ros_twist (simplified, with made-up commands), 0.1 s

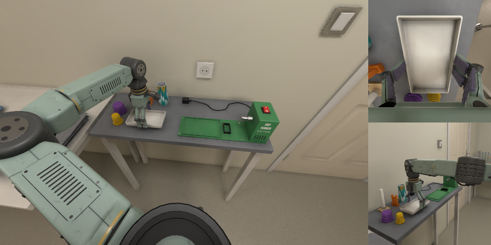R 759 100 36, 0 0 -100, -97 26 0, 99. Base. Head -8 46. Camera 236 -11 523, 69 -10 -72, -14 -99 0

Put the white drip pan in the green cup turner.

twist: {linear: {x: -0.060, y: -0.208, z: 0.044}, angular: {x: 0.00, y: 0.00, z: 0.00}}
gripper: {position: 0.096}
cmd_vel: {linear: {x: 0.000, y: 0.000}, angular: {z: 0.00}}
head: {pan: 0.00, tilt: 0.00}
